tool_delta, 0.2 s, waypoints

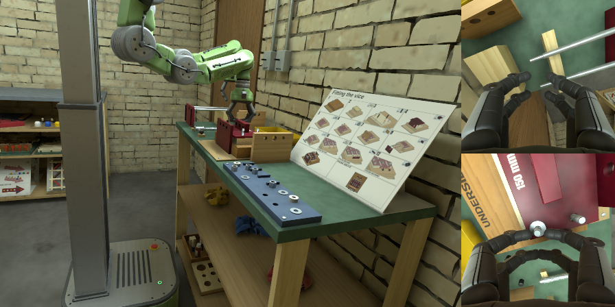R 57 219 1172, 2 100 -7, -100 1 -9, 17, tips 18 -16 131, 18 17 132, -18 6 130, -18 -5 130. L 11 155 1541, 0 100 0, -100 0 0, 24, tips 18 20 147, 18 -20 147, -18 -20 147, -18 20 146. Base. Camera 1153, 2 29 96, 100 -8 0

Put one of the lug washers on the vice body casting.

R499500507500500500485t500507496i499489495m500492495r500509495 L500500500500500500501i500500500m500500500r500500500 B500500500
